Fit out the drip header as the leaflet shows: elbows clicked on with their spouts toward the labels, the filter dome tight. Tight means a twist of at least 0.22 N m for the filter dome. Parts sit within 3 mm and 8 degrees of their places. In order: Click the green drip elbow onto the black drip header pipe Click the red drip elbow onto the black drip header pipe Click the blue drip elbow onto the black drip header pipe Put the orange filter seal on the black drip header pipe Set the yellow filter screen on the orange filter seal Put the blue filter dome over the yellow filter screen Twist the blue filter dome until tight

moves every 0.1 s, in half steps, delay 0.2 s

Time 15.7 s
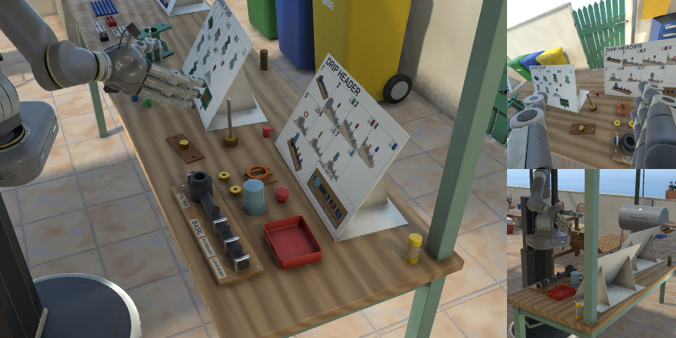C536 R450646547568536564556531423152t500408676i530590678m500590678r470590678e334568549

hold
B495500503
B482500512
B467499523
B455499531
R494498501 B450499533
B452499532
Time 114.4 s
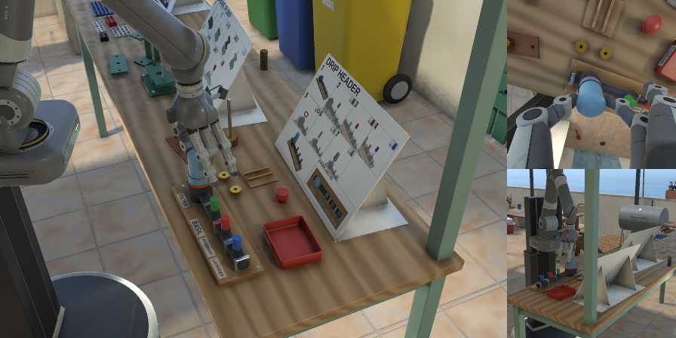C536 R462698532502600497564496423042t500465676i530598675m500530678r470606672e381572549

R496500501500600500500
R496500501500600500500
R496500501500602500500
R496500501500604500500
R497498503500604500500
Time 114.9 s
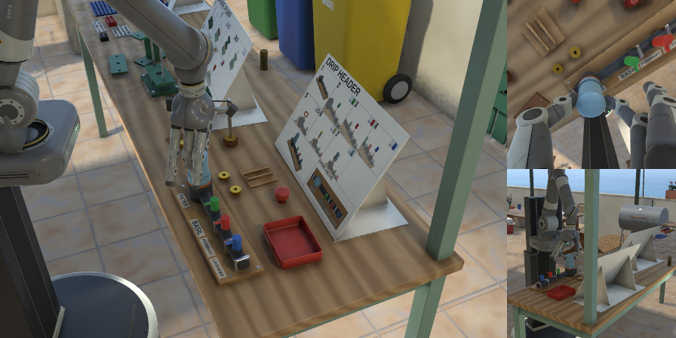C536 R462698532499600496465496406042t500465676i530598675m500530678r470606672e383573551

R497500503500598500500
R499500502500586500500
R499498502502570500500
R499498502502556500500
R499500502500546500500
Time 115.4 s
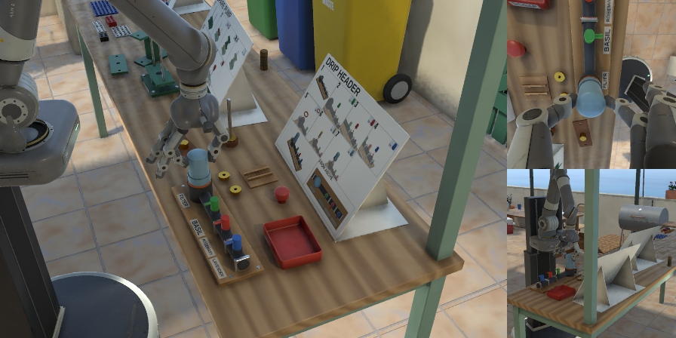C536 R462698532497600499404496473042t500465676i530598675m500530678r470606672e385574554

R499498502500538500500
R499498502500530500500
R499500502500526500500
R499498502500520500500
R498498500
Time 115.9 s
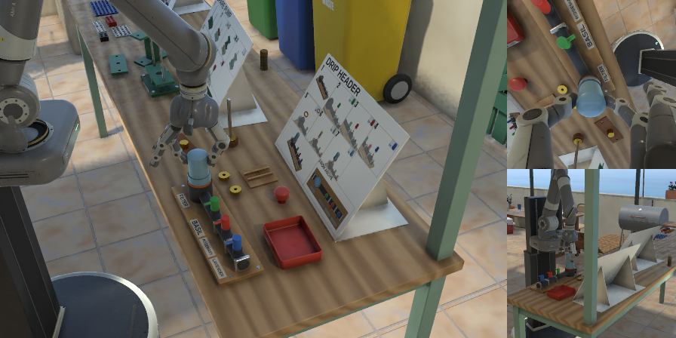C536 R462698533497600500401497515041t500465676i530598675m500530678r470606672e385574555

hold
hold
R498500500500508500500
R498500500500516500500
R498498500500520500500
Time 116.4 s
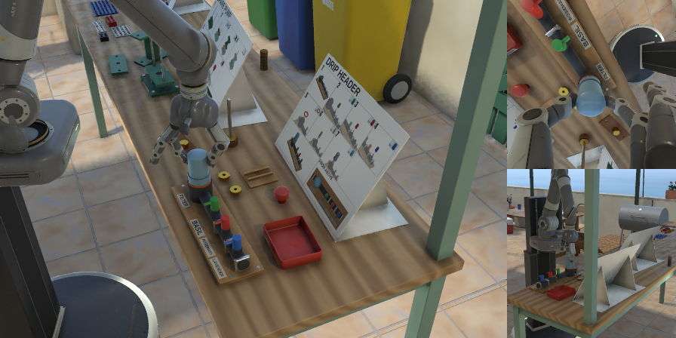C536 R462698533497600501403497523041t500465676i530598675m500530678r470606672e385574556

R498498499500522500500
R498500499500522500500
R498500499500518500500
R498498499500516500500
R498500499500514500500
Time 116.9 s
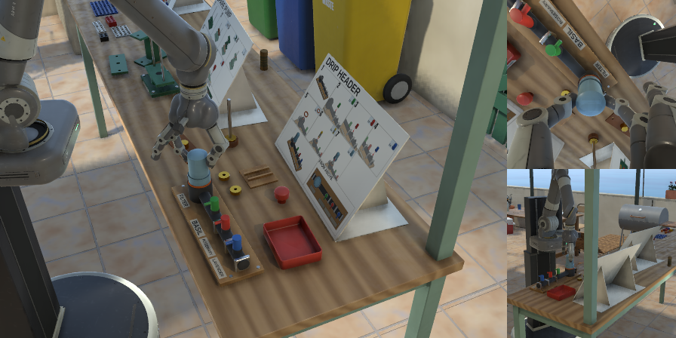C536 R462698533497600501407497537041t500465676i530598675m500530678r470606672e385574556

R497500497500512500500
R497498497500512500500
hold
hold
Rt500514496i500499500m500480494
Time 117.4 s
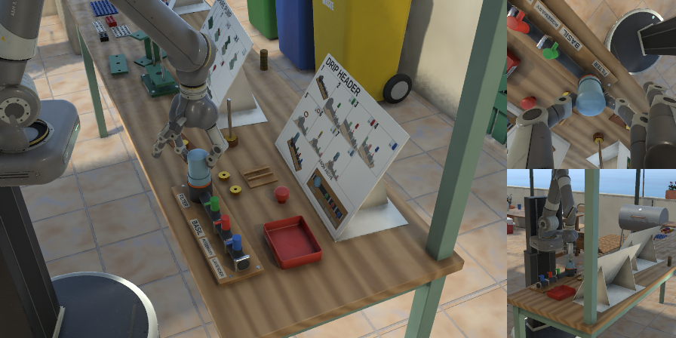C536 R462698533497600502410497544041t500465676i530598675m500530678r470606672e385574557

Rt500505499m500493499r500501500
Rt500499500i500501500m500501500
R498500499t500498500i500501500m500502500
Rt500497500m500503500r500500501
Rt500497500m500504500r500498502
Rt500488500i500513492m500513500r500508494
Rt500484500i500519487m500514500r500508494
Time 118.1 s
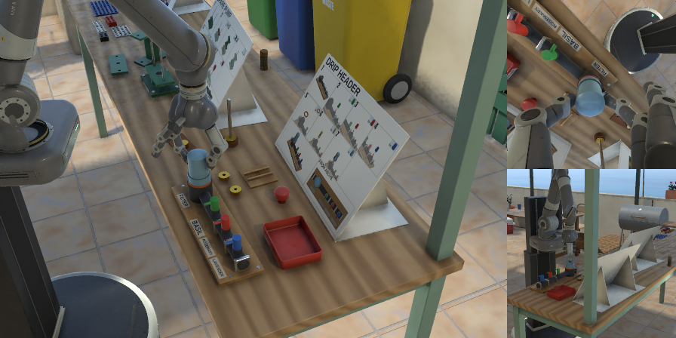C536 R461698533497600502411497546048t500461676i530598676m500532678r470607671e385574557

Rt500489500i500520487m500512500r500516488
Rt500496500i500515489r500512491
Ri500510493r500510492
Ri500505495r500505495
Rt500501500i500503497r500503497
